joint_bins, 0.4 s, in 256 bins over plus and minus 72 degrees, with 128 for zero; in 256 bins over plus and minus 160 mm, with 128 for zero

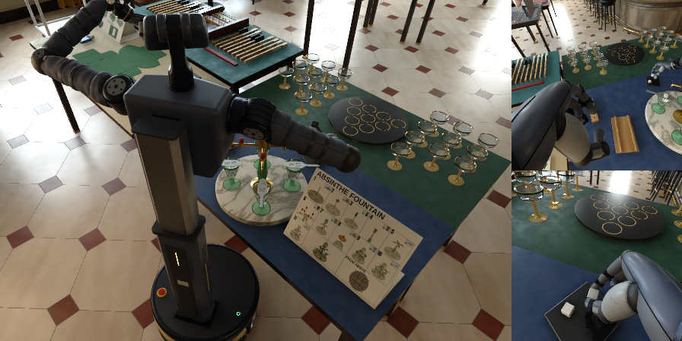R joints 22 63 -53 84 33 -19 83, 549 -405 54, 25 43 -87, 87 -50 0, 4, tips 15 32 124, 16 58 126, 7 44 65, -10 41 57, -22 41 52. L joints 118 81 -90 107 127 -74 13, 430 281 523, -24 -44 -87, -88 48 0, 13, tips 17 -27 107, 18 -66 108, 6 -44 74, -10 -40 66, -22 -39 60. Torso joints 780. Base. Camera -813 -451 1193, 69 18 -70, 27 -96 2

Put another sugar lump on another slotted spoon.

134 134 120 132 138 132 120 1 128 128 128 128 128 128 128 129 127 128 129 127 128 128 128 128 128 128 128 128 128 128 35 128 128 128 128 128 128 128 128 128 128 128 128 128 128 128 128 128 128 128
